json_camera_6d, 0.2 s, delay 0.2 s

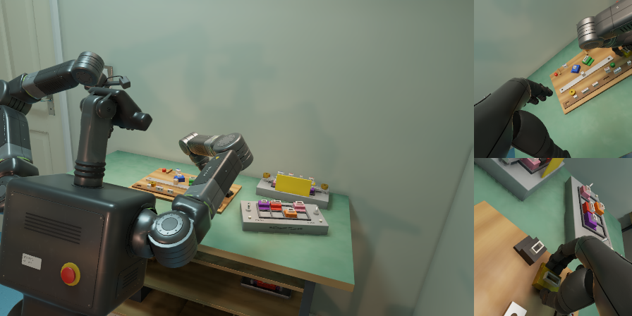R -84 140 1250, -8 94 34, 97 16 -20, 27, tips 15 26 124, 24 69 125, 6 69 125, -10 40 66, -21 40 59. L -376 -89 1021, -9 94 34, -29 30 -91, 96, tips 15 12 123, 21 -106 124, 4 -106 125, -13 -107 122, -28 -104 102. Base. Camera 598, 9 -94 -34
{"right": {"position": [-0.084, 0.140, 1.250], "rotation": [0.241, -0.311, 0.919, 0.967, 0.159, -0.200], "gripper": 0.027, "thumb": [0.015, 0.026, 0.124], "index": [0.024, 0.069, 0.125], "middle": [0.006, 0.069, 0.125], "ring": [-0.010, 0.040, 0.066], "little": [-0.021, 0.040, 0.059]}, "left": {"position": [-0.376, -0.089, 1.021], "rotation": [0.953, 0.177, -0.245, -0.289, 0.301, -0.909], "gripper": 0.096, "thumb": [0.015, 0.012, 0.123], "index": [0.021, -0.106, 0.124], "middle": [0.004, -0.106, 0.125], "ring": [-0.013, -0.107, 0.122], "little": [-0.028, -0.104, 0.102]}, "base": [0.000, 0.000, 0.000]}

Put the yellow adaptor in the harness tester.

{"right": {"position": [-0.082, 0.129, 1.244], "rotation": [0.182, -0.319, 0.930, 0.980, 0.139, -0.144], "gripper": 0.009, "thumb": [0.020, 0.065, 0.107], "index": [0.022, 0.050, 0.119], "middle": [0.005, 0.051, 0.118], "ring": [-0.010, 0.040, 0.062], "little": [-0.021, 0.040, 0.057]}, "left": {"position": [-0.376, -0.088, 1.021], "rotation": [0.953, 0.177, -0.245, -0.289, 0.300, -0.909], "gripper": 0.096, "thumb": [0.015, 0.012, 0.123], "index": [0.021, -0.106, 0.124], "middle": [0.004, -0.106, 0.125], "ring": [-0.013, -0.107, 0.122], "little": [-0.028, -0.104, 0.102]}, "base": [0.000, 0.000, 0.000]}
